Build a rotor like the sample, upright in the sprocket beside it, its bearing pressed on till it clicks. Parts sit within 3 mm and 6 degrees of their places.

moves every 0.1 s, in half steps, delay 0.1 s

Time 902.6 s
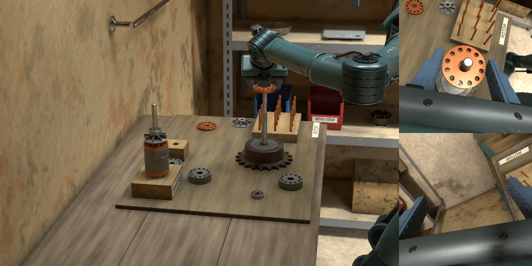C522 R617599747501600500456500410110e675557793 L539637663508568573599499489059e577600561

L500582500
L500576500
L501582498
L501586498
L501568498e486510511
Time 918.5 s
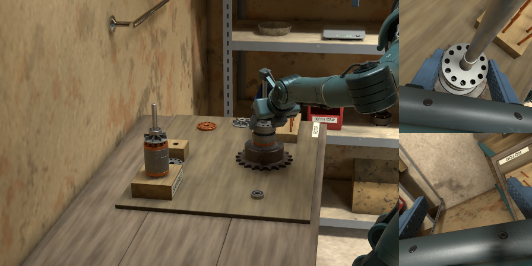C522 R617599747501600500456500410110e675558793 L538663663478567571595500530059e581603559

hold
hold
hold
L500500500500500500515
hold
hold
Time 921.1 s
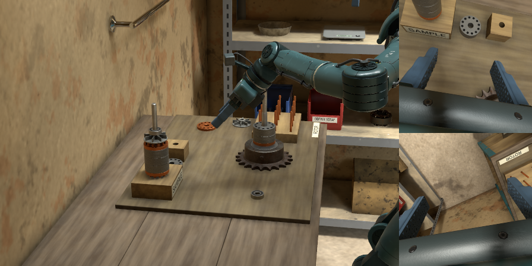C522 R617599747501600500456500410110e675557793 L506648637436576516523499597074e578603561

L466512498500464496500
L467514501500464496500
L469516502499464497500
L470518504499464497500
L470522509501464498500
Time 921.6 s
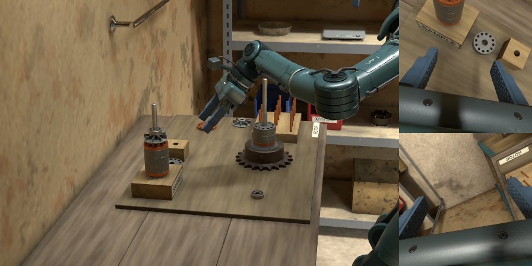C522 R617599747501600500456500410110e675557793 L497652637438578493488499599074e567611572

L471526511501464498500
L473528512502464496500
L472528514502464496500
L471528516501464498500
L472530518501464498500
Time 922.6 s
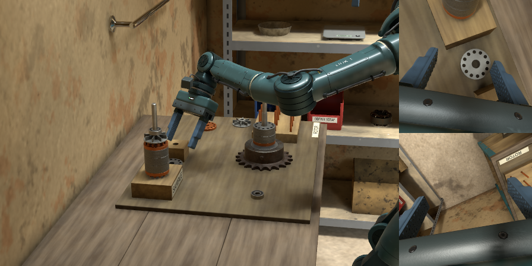C522 R617599747501600500456500410110e675557793 L481668645461582458427500568074e550622607

L475526517503468499500
L481522513503474499500
L488514508503482499500
L495506502
hold
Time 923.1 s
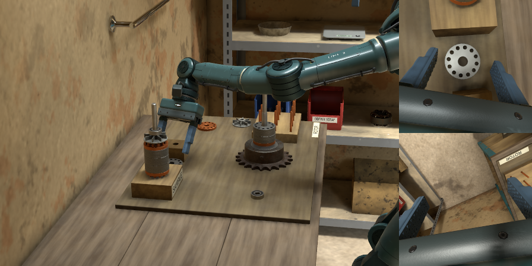C522 R617599747501600500456500410110e675558793 L476673649474583451412500548074e548620626

L500500500499500502500
hold
L500502500500500500500
L500500500
L497512497
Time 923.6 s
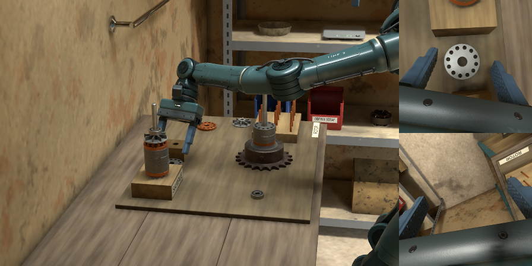C522 R617599747501600500456500410110e675558793 L476674649473583451412500548074e548620627

L494534489
L495550487
L497550492
L500536500
hold
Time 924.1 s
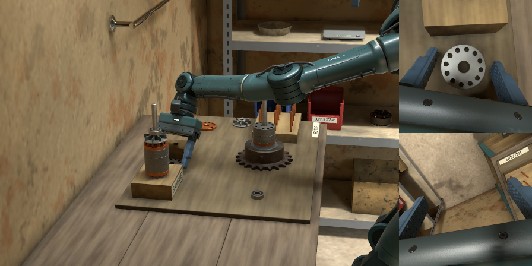C522 R617599747501600500456500410110e675558793 L475684647473583451412500548074e549623629

L500502500
hold
hold
L500500500500500500460
L500500500500500500460
L500500500500500500460
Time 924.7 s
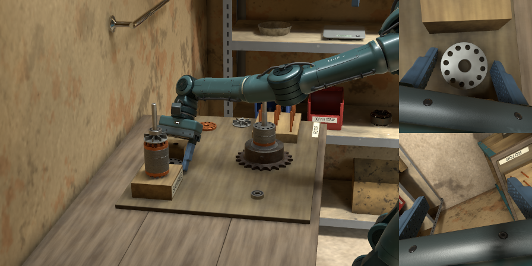C522 R617599747501600500456500410110e675558793 L475685647473583451412500548070e549624630

L500500500500500500460
L500500500500500500490
L500500500500500500490
L500480500500502500490
L504446502500506500500
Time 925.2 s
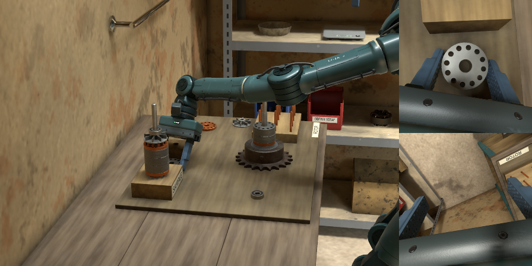C522 R617599747501600500456500410110e675558793 L475685647473583451412500548059e549624630

L509420504500514500500
L519416506500526500500
L525422507500534500500
L530432507500536500500
L531438509500536500500
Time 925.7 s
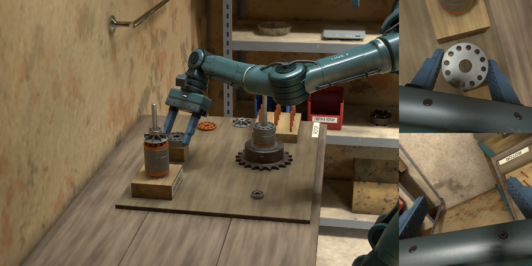C522 R617599747501600500456500410110e675558793 L480665648463583459425499566059e548618614

L530440511500536500500
L528440510500536500500
L529438508500538500500
L531438509500538500500
L530440511500536500500
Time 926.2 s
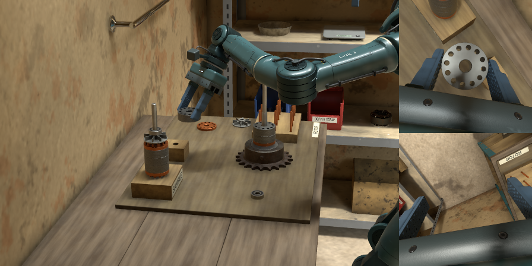C522 R617599747501600500456500410110e675558793 L488648651450583474453499588059e550612600

L530442511500536500500
L532442512500536500500
L535444511500536500500
L536448512500538500500
L538454512500538500500
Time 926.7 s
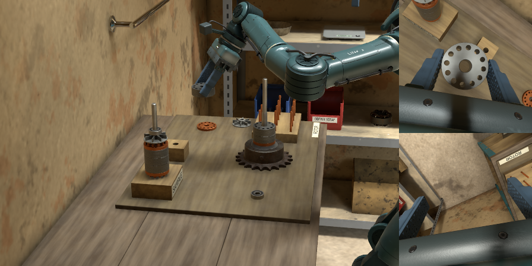C522 R617599747501600500456500410110e675558793 L498633654445583493487499599059e553607590

L543462512500536500500
L545468513500536500500
L549472513500536500500
L552480512500536500500
L555486513500536500500
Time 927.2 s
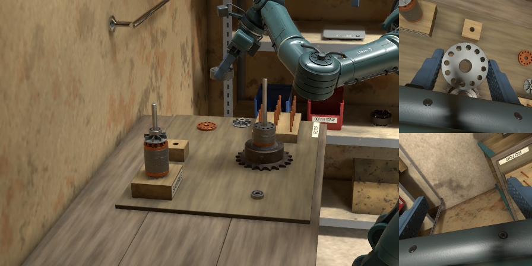C522 R617599747501600500456500410110e675558793 L510623657445583513522500597059e558603582

L557492514500536500500
L561498516500538500500
L563502515501538498500
L566508514501536498500
L562510512500532500500
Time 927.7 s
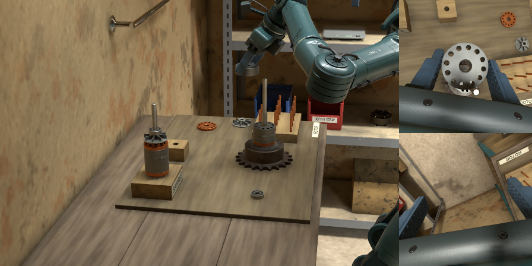C522 R617599747501600500456500410110e675558793 L527623661454583532555499583059e564602574

L552508510500528500500
L536506507500520500500
L516502503
L504498502500502500500
hold
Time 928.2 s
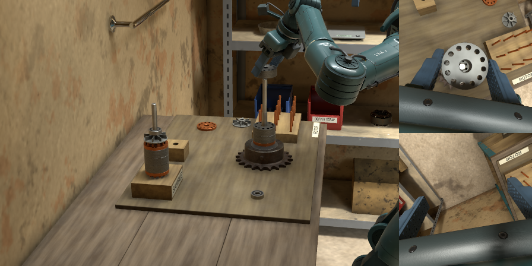C522 R617599747501600500456500410110e675558793 L537625663460583540570499572059e568602569

hold
hold
L501514498
L499532497
L501556498502498501500
L501574498
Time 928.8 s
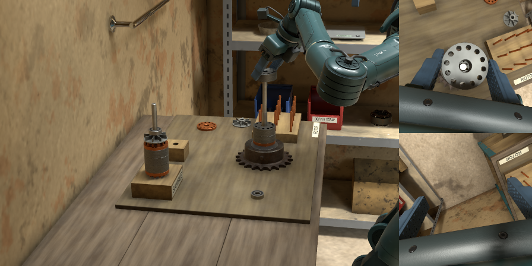C522 R617599747501600500456500410110e675558793 L537628663460583540570499572059e569603569

L503584499
L501586498
L502578501e505512498
L502566501e502508501
L501550498
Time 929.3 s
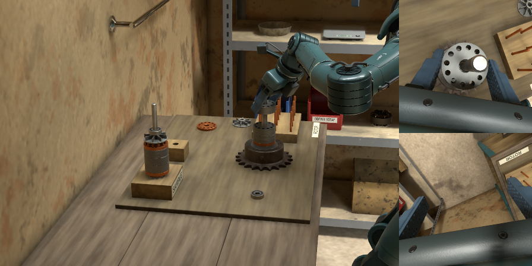C522 R617599747501600500456500410110e675557793 L537651663460582540569499572059e572607566

L501536498
L500516500
L502502501
hold
hold
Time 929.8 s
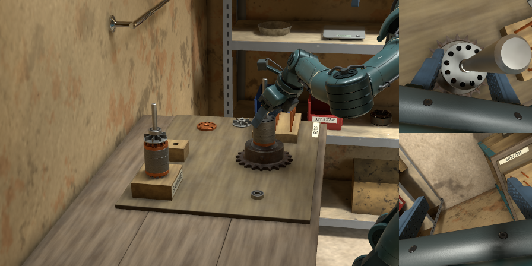C522 R617599747501600500456500410110e675557793 L538660663460582540569499572059e572608566

L500500500500500500515
hold
hold
hold
L503496497
L520476480
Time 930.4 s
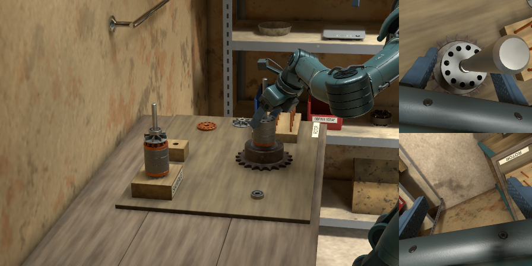C522 R617599747501600500456500410110e675557793 L538659663460582540569499572074e572608566

L533452471500498500500
L516428494500490500500
L489416526498482499500
L469418550498478499500
L459426563500476500500e415516594
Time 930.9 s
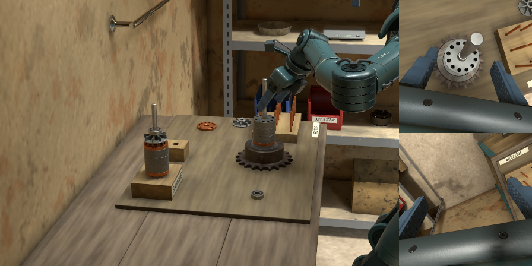C522 R617599747501600500456500410110e675557793 L540645661457582537564499577074e571605566

L452442575500474500500e416506607
L449460582500474500500
L444478587500476500500
L443490589500476500500
L443498591499476502500
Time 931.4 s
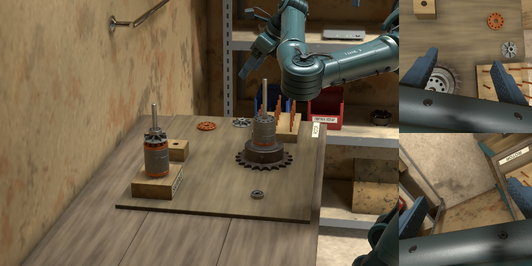C522 R617599747501600500456500410110e675558793 L527631682450583525544499590074e551608597

L443508591499476502500
L447522586502474501500
L449538580502474501500
L453560571501474503500
L458578560501474503500
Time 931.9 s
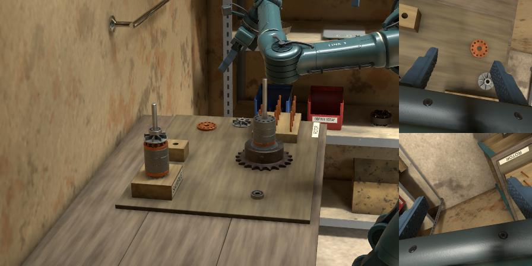C522 R617599747501600500456500410110e675558793 L512635707446583511520500598074e545608627

L466590546502474501500
L475600537500476500500
L477606532500478500500
L479604528502478501500
L483590523502482501500
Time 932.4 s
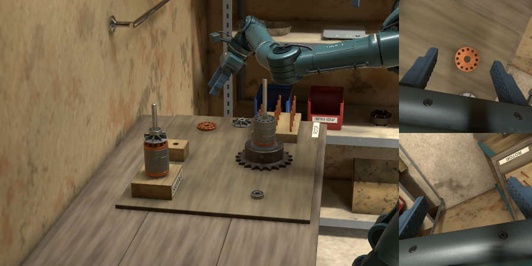C522 R617599747501600500456500410110e675558793 L504659720445583497496500600074e551617647

L488572517502486501500
L492542508499492502500
L497516501
hold
hold
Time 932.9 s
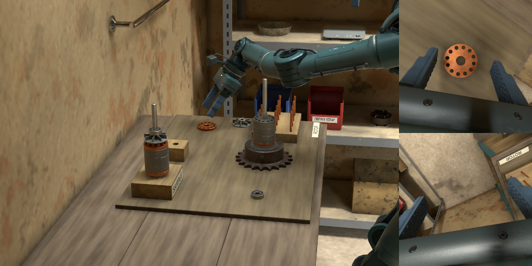C522 R617599747501600500456500410110e675558793 L501674724445583491484500599074e556622658

hold
L493526497
L485550494
L489554495e510510507
L496542498e508504508
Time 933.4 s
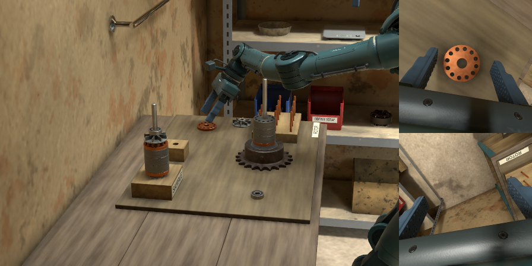C522 R617599747501600500456500410110e675558793 L499679723445583491484500599074e557624658

L498522499e503500503
L500508500
hold
hold
L500500500501500498460
L500500500500500500460
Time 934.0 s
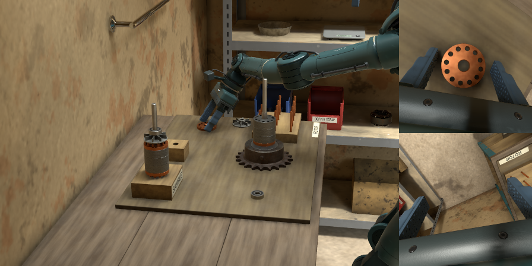C522 R617599747501600500456500410110e675558793 L499685723445583492484500599074e558624660

L500500500500500500460
L500500500500500500460
L500500500500500500490
L500500500500500500490
L503480499500502500490
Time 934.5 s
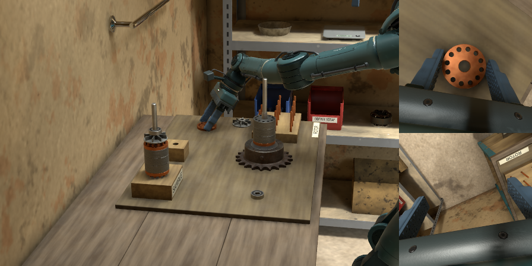C522 R617599747501600500456500410110e675558793 L499685723445583492484500599059e558624659

L503446497500504500500
L511418490500512500500
L525408478500524500500
L533410469500532500500
L537414466500536500500
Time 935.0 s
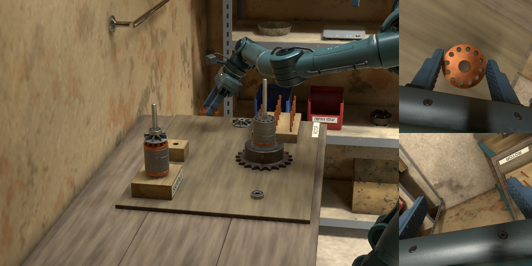C522 R617599747501600500456500410110e675558793 L502670720444583498495499600059e551618649

L539418467501536498500
L540418468501536498500
L541418466500538500500
L541418466500538500500
L539420465498538499500
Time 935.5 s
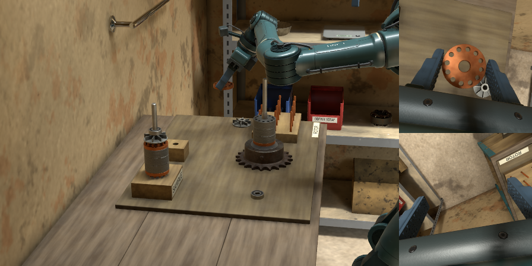C522 R617599747501600500456500410110e675558793 L513647711447583517529499596059e546610626

L540424463498538499500
L540432459500538500500
L539442452500538500500
L538454444500538500500
L534466437501538498500
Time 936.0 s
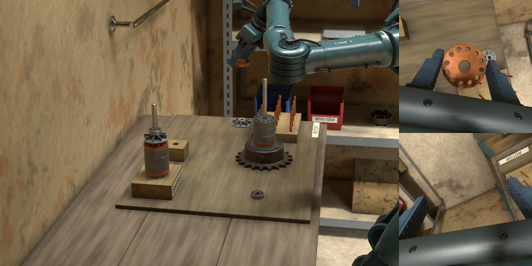C522 R617599747501600500456500410110e675558793 L524628699456583534561500579059e547602607

L533480429501538498500
L532492422500538500500
L532502418500538500500
L530510413500538500500
L525512417500536500500
